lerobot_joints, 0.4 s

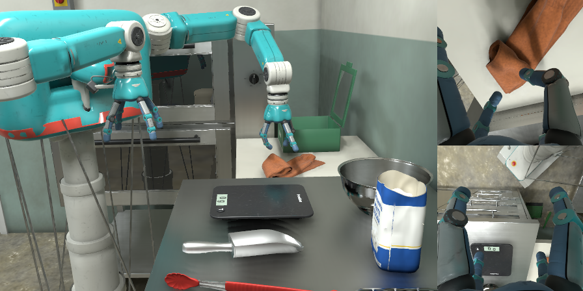R joints 82 18 -67 112 85 -98 18, 290 15 220, 0 0 -100, 0 100 0, 126, tips 0 -73 123, 72 0 123, 0 72 123, -72 0 123. L joints 53 89 -78 110 -94 61 104, 367 461 93, 0 0 -100, 34 94 0, 39, tips 0 26 123, 96 0 109, 0 -26 123, -94 0 111. Torso joints 562. Base. Camera 1098 -490 460, -69 66 -29, 70 71 -4
{"right_j1.pos": 82.0, "right_j2.pos": 17.9, "right_j3.pos": -67.2, "right_j4.pos": 112.2, "right_j5.pos": 84.9, "right_j6.pos": -97.7, "right_j7.pos": 18.4, "right_grip.pos": 100, "right_thumb_x.pos": 0.0, "right_thumb_y.pos": -72.6, "right_thumb_z.pos": 123.2, "right_index_x.pos": 72.4, "right_index_y.pos": 0.0, "right_index_z.pos": 123.3, "right_middle_x.pos": 0.0, "right_middle_y.pos": 72.4, "right_middle_z.pos": 123.3, "right_ring_x.pos": -72.4, "right_ring_y.pos": 0.0, "right_ring_z.pos": 123.3, "left_j1.pos": 52.8, "left_j2.pos": 89.1, "left_j3.pos": -77.9, "left_j4.pos": 109.6, "left_j5.pos": -94.3, "left_j6.pos": 61.5, "left_j7.pos": 103.8, "left_grip.pos": 31, "left_thumb_x.pos": 0.0, "left_thumb_y.pos": 26.2, "left_thumb_z.pos": 122.9, "left_index_x.pos": 95.9, "left_index_y.pos": 0.0, "left_index_z.pos": 108.6, "left_middle_x.pos": 0.0, "left_middle_y.pos": -26.4, "left_middle_z.pos": 122.6, "left_ring_x.pos": -94.0, "left_ring_y.pos": 0.0, "left_ring_z.pos": 110.5, "t1.pos": 562.2, "forward.pos": 0.0, "left.pos": 0.0, "turn_left.pos": 0.0}

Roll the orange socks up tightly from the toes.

{"right_j1.pos": 82.0, "right_j2.pos": 17.9, "right_j3.pos": -67.3, "right_j4.pos": 112.2, "right_j5.pos": 84.9, "right_j6.pos": -97.7, "right_j7.pos": 18.4, "right_grip.pos": 100, "right_thumb_x.pos": 0.0, "right_thumb_y.pos": -72.5, "right_thumb_z.pos": 123.2, "right_index_x.pos": 72.3, "right_index_y.pos": 0.0, "right_index_z.pos": 123.3, "right_middle_x.pos": 0.0, "right_middle_y.pos": 72.3, "right_middle_z.pos": 123.3, "right_ring_x.pos": -72.3, "right_ring_y.pos": 0.0, "right_ring_z.pos": 123.3, "left_j1.pos": 53.4, "left_j2.pos": 85.2, "left_j3.pos": -83.3, "left_j4.pos": 117.3, "left_j5.pos": -114.6, "left_j6.pos": 62.2, "left_j7.pos": 115.0, "left_grip.pos": 31, "left_thumb_x.pos": 0.0, "left_thumb_y.pos": 26.3, "left_thumb_z.pos": 122.8, "left_index_x.pos": 95.9, "left_index_y.pos": 0.0, "left_index_z.pos": 109.2, "left_middle_x.pos": 0.0, "left_middle_y.pos": -27.1, "left_middle_z.pos": 122.8, "left_ring_x.pos": -96.8, "left_ring_y.pos": 0.0, "left_ring_z.pos": 107.9, "t1.pos": 562.3, "forward.pos": -0.1, "left.pos": 0.0, "turn_left.pos": 0.0}
